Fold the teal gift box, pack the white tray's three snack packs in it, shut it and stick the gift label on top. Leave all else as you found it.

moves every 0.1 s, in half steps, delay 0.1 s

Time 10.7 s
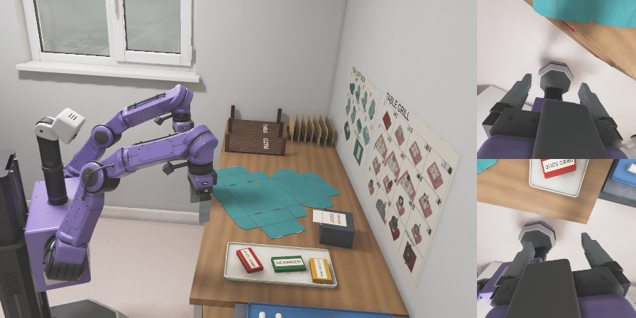C526 R480660486500600500533500406094e406643500 L455662588500600500533500406094e382649595

hold
R500498500 L500498500
R500492500e500494500 L500492500e500494500
R500484500e500486500 L500486500e500484500
R500476500e499474501 L500476500e499474499
R500468500e499466501 L500466500e500466500
R499458501e499458501 L500458500e500458500
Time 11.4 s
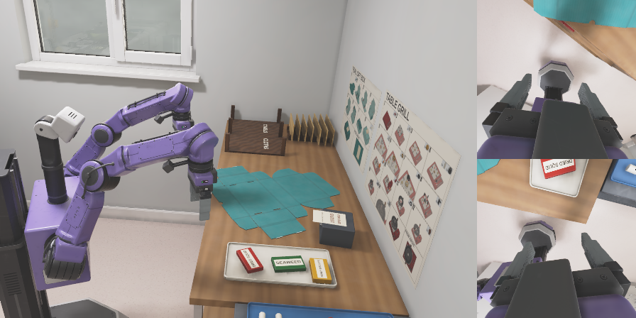C526 R480658486500600500533500406094e406639499 L455659588500600500533500406094e382646595

R500450500e500452500 L500450500e501452501
R500442500e501446496 L500442500e506452500
R500434500e504444490 L500434500e513454498
R500436500e502442491 L500434500e511454497
R500438500e503444494 L500438500e508450500
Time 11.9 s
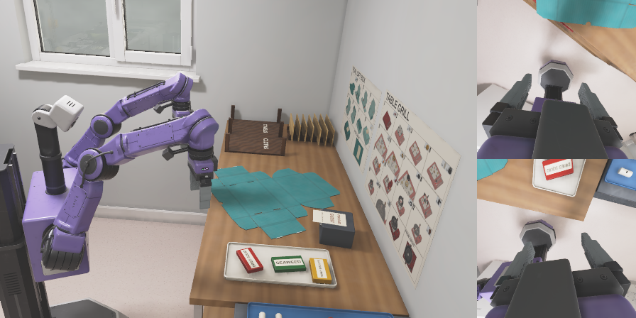C526 R480646486500600500533500406094e406629498 L455648588500600500533500406094e384636594

R500444500e500444500 L500442500e503446500
R500442500e500444497 L500442500e503446500
R500442500e500444497 L500442500e503446500
R499444499e500444500 L500446500e500444500
R499444499e499446501 L500446500e500446500
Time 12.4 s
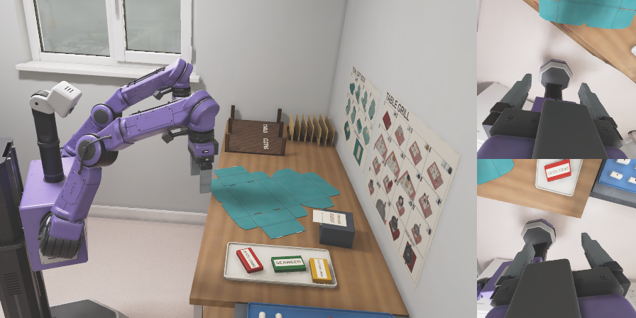C526 R480635486500600500533500406094e407619498 L455637588500600500533500406094e384628594

R500448500e500446503 L500446500e497444500
R499444501e500444500 L500442500e500446500
R500446500e499444501 L500444500e497442500
R500442500e500444500 L500442500e500444500
R500444500e500444500 L500444500e499442501
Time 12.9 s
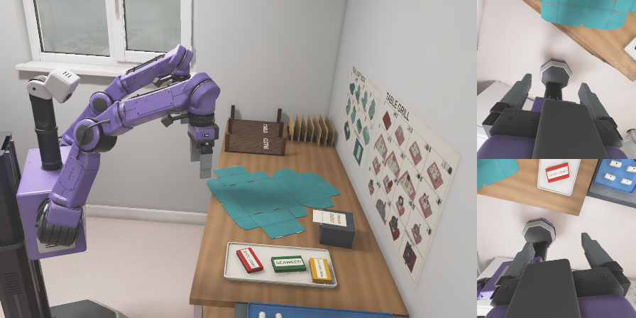C526 R480624486500600500533500406094e406608498 L455625588500600500533500406094e384616594

R500442500e501444499 L500442500e503446500
R500444500e500444500 L500444500e500446500
R500444500e500444500 L500444500e500444500
R500442500e500444500 L500444500e500444500
R500444500e500444500 L500444500e500442500
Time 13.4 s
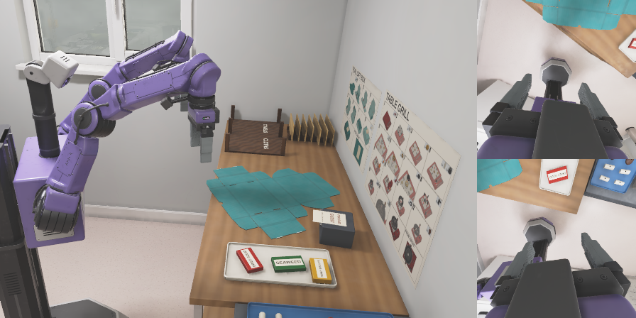C526 R480613486500600500533500406094e407597498 L455614588500600500533500406094e384605594

R499442501e500444500 L500442500e501446499
R500444500e500444500 L500444500e500444500
R500442500e500444500 L500442500e500446500
R500446500e499444501 L500446500e497442500
R500446500e499444501 L499444501e500444500
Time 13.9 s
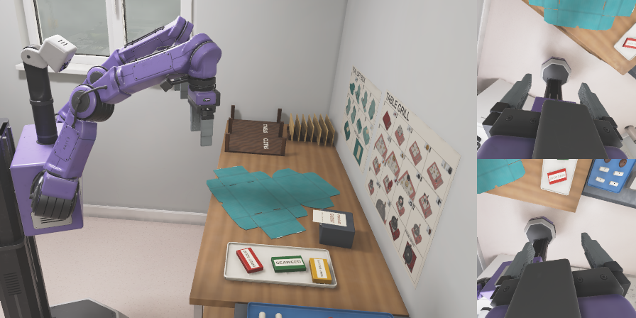C526 R480601486500600500533500406094e407585498 L455602588500600500533500406094e384593594

R499444501e500444500 L499444501e500446500
R500446500e499446501 L500446500e497444500
R500444500e500444500 L500444500e500446500
R500446500e499444501 L500446500e499444501
R500444500e500444500 L500442500e500446500
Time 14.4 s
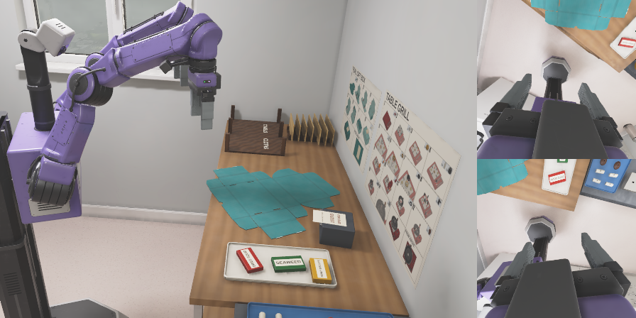C526 R480590486500600500533500406094e407574498 L455591588500600500533500406094e384582594

R500444500e500444500 L500444500e500444500
R500442500e500444500 L500442500e500444500
R499444499e499444501 L500444500e497442500
R499442499e500444500 L500442500e500444500
R500444500e499444501 L500444500e499442499
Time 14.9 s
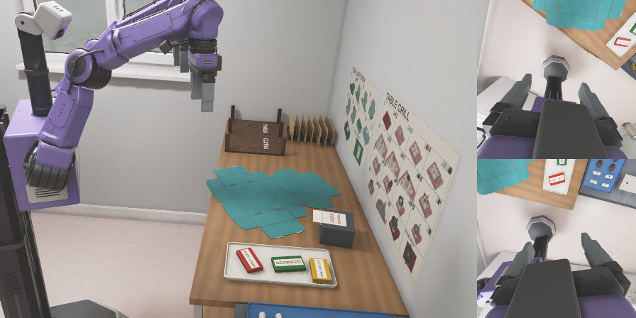C526 R480577486500600500533500406094e407560498 L455579588500600500533500406094e384568594

R499448501e499444504 L500448500e494438500
R500456500e496446510 L500456500e485432502
R500464500e496456510 L500464500e486442503
R500472500e499468507 L499472501e490460502
R499482501e500482503 L500482500e497478500
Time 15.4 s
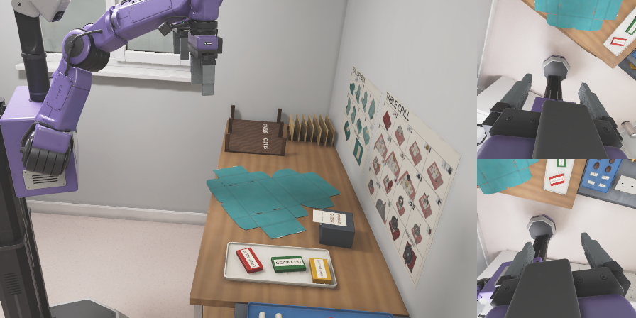C526 R480568486500600500533500406094e406551499 L455570588500600500533500406094e383558595

Le499492499
hold
hold
hold
hold
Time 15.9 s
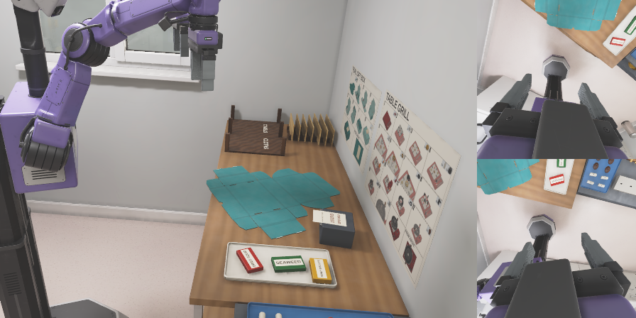C526 R480566486500600500533500406094e406549500 L455568588500600500533500406094e382555595

B503500504
B508500513
B515500524
R507502507 L505502507 B522501535
L505504510 B529501546
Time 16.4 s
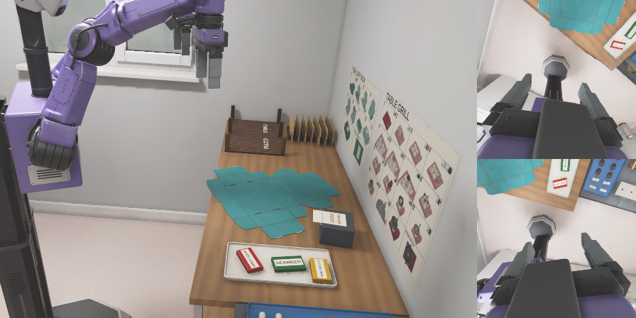C526 R485566493500600500537500407094e410549503 L455567593500600500537500407094e383555597

B535502555
R502500507 B540502562
L499500504 B544503569
R499498504 B548503575
B551504580
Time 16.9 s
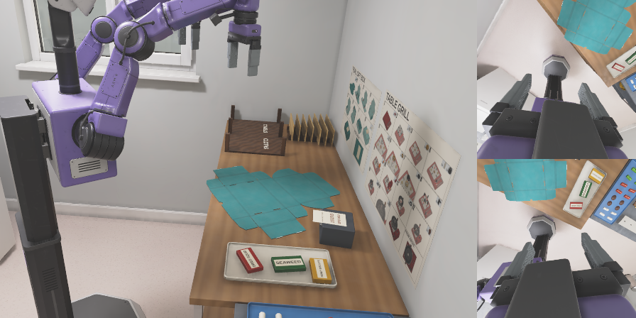C526 R510566540500600500559500419094e436549531 L457567630500600500559500419094e385555615

B553504582
B553504584
B553504583
L494498500 B552504582
B550504578
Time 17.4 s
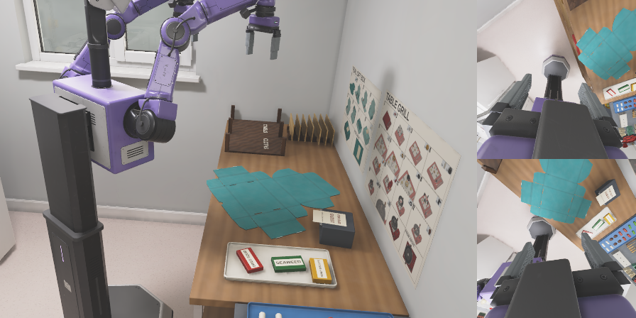C526 R524566596500600500578500438094e453549563 L449568668500600500578500438094e384555633

B547504574
B543503567
B539503559
L500498494 B533502550
B527502541
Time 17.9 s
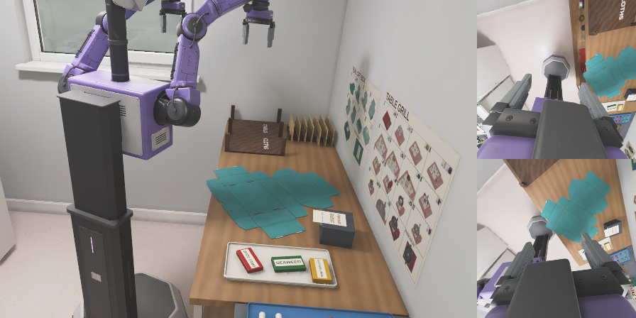C526 R522566653500600500592500461094e463549606 L430568703500600500592500461094e376555653

R498498493 B520501530
R500498492 B514501521
R501498490 L501498493 B507501510
R502498491 L503498494
hold
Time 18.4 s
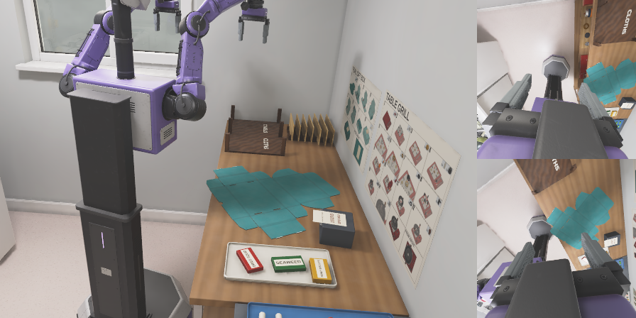C526 R520566666500600500594500467094e463549616 L425568710500600500594500467094e374555657

hold
hold
hold
hold
hold
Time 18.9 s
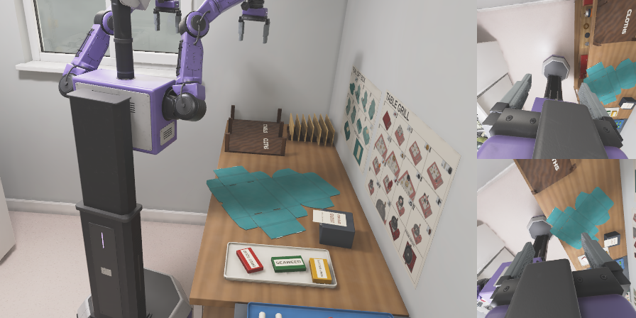C526 R520566666500600500594500467094e463549616 L425568710500600500594500467094e374555657

hold
B500500500
B500500497
B500500491
B500500482
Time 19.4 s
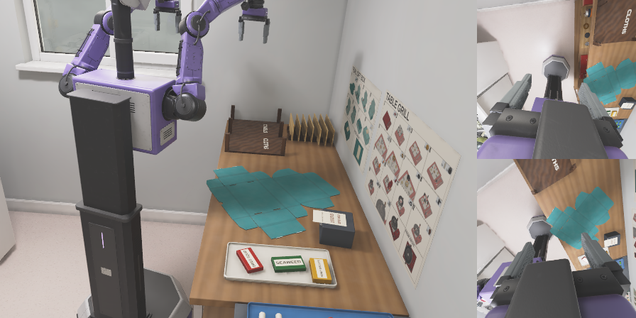C526 R520566665500600500594500466094e463549616 L425568709500600500594500466094e375555657

B500500473
R504500496 B500500465
L504500496 B501500457
L503500497 B501500450
L503500500 B501500444
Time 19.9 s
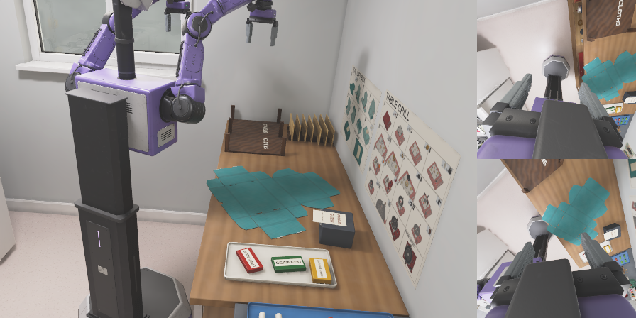C526 R528566650500600500590500456094e466549610 L439568705500600500590500456094e381555659

B500500438
R500500497 B501500432
B501500427
B501500422
R500500497 L501500499 B501500419
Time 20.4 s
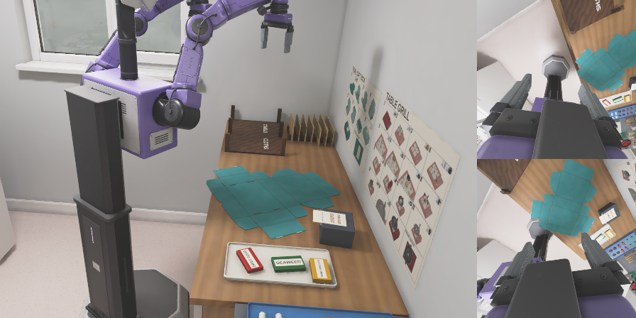C526 R540566618500600500577500436094e469549594 L466568693500600500577500436094e399555662

B501500416
B501500414
B501500412
B501500412
B501500412
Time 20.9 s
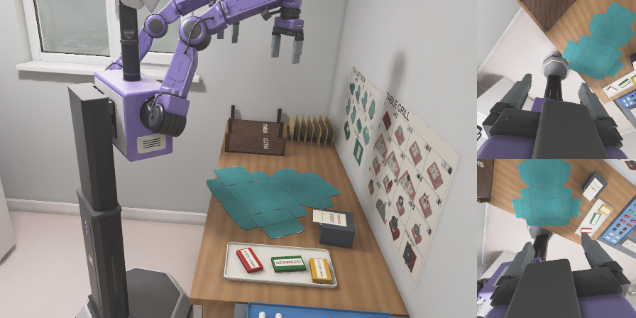C526 R542566570500600500551500414094e467549569 L498568665500600500551500414094e426555657

B502500413
B502500415
B501500418
B501500421
B501500426
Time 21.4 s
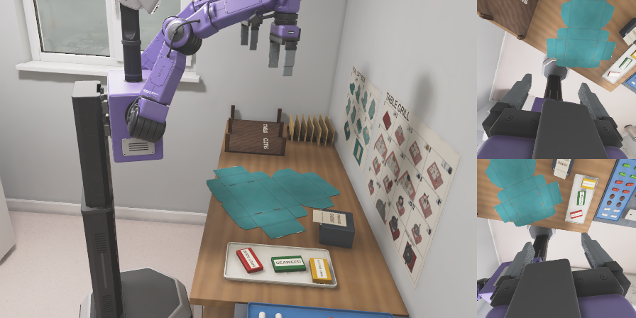C526 R531566528500600500523500403094e459549550 L517568632500600500523500403094e446555646

B501500430
B501500436
B501500443
B501501450
R502498504 B501501456
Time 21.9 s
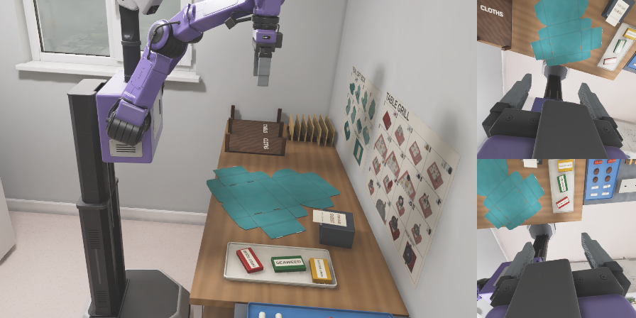C526 R516566503500600500503500400094e451549539 L524568607500600500503500400094e456555637

B500501464
L499500504 B500501472
B500501481
R500500503 B501501488
R502500504
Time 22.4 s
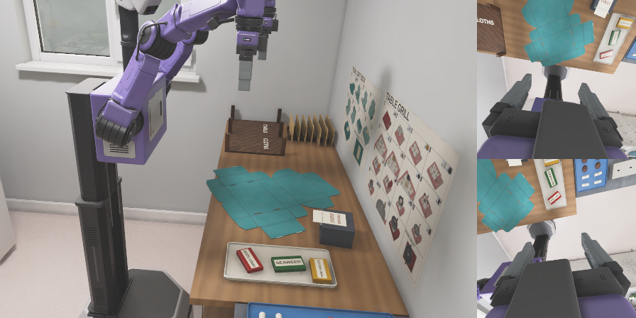C526 R507566491500600500492500400094e445549533 L525568594500600500492500400094e461555630

hold
hold
hold
hold
B500500500
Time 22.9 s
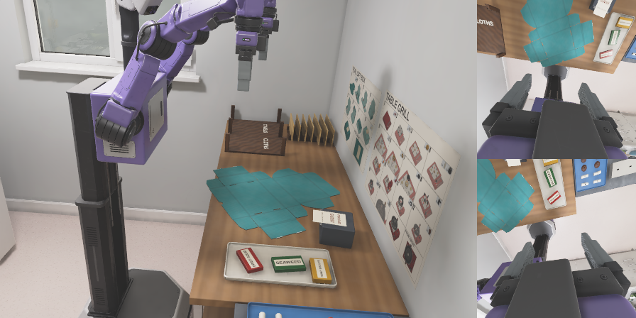C526 R507566491500600500492500400094e445549533 L525568594500600500492500400094e462555629

Re488494489
Re479488478
Re472484469
R500510503500498500490e472486477 L499510504500498500490
R506540514500494500500e478490507 L499540518500494500500
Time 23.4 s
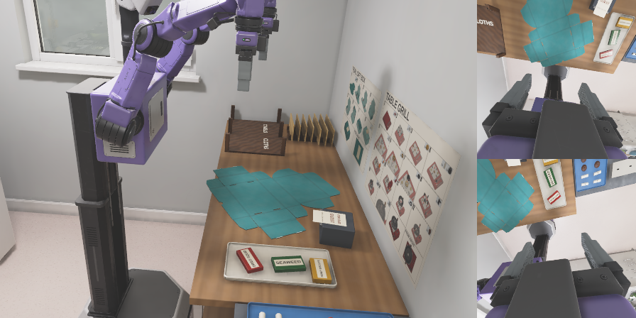C526 R507567491500600500492500400084e441547529 L525568594500600500492500400094e462555630

R511574526500490500500e482496535 L503572538500490500500
R517602540500486500490e490504558 L505602556500488500490
R523622549499484499500 L506622571499486499500
R525636553499484499491e497510560 L504634575499484499491
R525644550500482500500e488502530 L504642575499482499500
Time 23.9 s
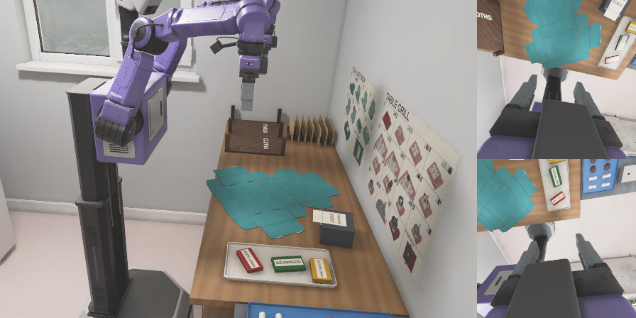C526 R510584497500600500500500400065e439547537 L526585603500600500499500400065e453548637

R523648549500482500490e487496505 L506644573501480499490
R523646549500480500500e492494488 L504644572501480499500
R525646550500482500490e502498483 L504642572501482499490
R525646553499482499500e515502478 L504644575500482500500
R525646556500482497490e528508482 L504644575500482500490
